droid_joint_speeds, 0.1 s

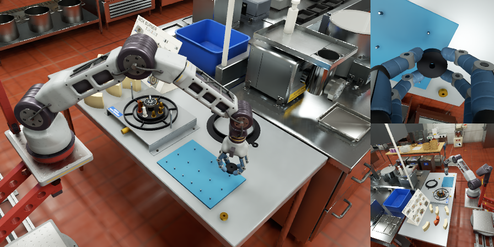R joints 48 53 73 0 54 18, 735 -511 97, 0 0 -100, 41 -91 0, 23, tips 19 -19 145, 18 20 145, -18 19 145, -18 -19 145. Torso joints 432. Base. Camera 31 -988 1012, 52 55 -65, 74 -67 3

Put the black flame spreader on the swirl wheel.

[-0.26, -0.52, 0.70, 0.04, -0.18, -0.74, 0.93, 0.000, 0.000, 0.000, 0.000, 0.000, 0.000, 0.000, 0.000, 0.000, 0.000, 0.000, 0.000, 0.000, 0.000, 0.000, 0.00]
